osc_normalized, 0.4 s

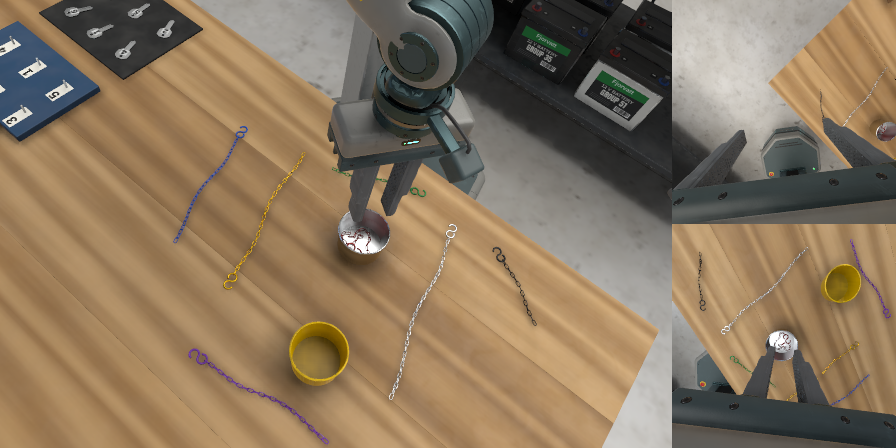R 534 -359 117, -1 -1 -100, 0 -100 1, 30. L 658 -29 250, 0 0 -100, 0 -100 0, 128. Camera 821 -548 638, -45 23 -86, 27 96 11

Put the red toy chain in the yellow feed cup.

[-0.001, 0.004, -0.018, 0.000, 0.000, 0.000, 0.53, -0.002, -0.003, 0.001, 0.000, 0.000, 0.000, -1.00]
